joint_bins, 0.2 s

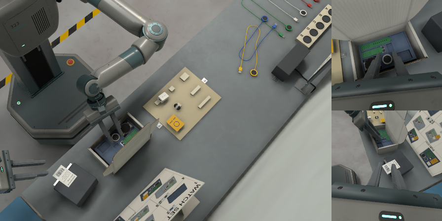R joints 42 52 -4 109 -83 96 -23, 584 -333 163, 34 66 -67, 89 -46 0, 30. L joints 83 14 -83 110 -131 93 82, 648 -53 46, 58 -10 -81, -17 -99 0, 37. Torso joints 609. Base. Camera 1005 -297 1395, -20 32 -93, 72 69 8

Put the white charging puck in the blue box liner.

127 128 128 128 128 127 127 59 137 128 135 128 139 133 125 96 130 128 128 128
